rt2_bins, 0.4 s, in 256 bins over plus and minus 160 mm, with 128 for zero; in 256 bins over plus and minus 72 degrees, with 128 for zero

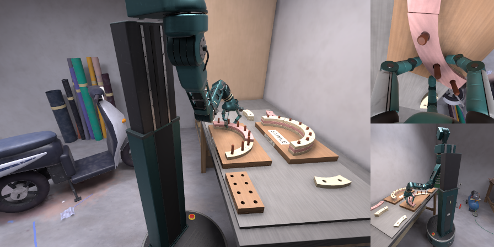R 30 474 79, 0 0 -100, -81 -58 0, 54, tips 0 -33 151, 35 20 152, -28 16 151. Base. Camera 449 -486 573, -56 70 -43, 79 61 -5

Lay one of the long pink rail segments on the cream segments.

0 131 127 166 128 128 128 130 128 120 129 132 131 128 121 132 129 128 128 128
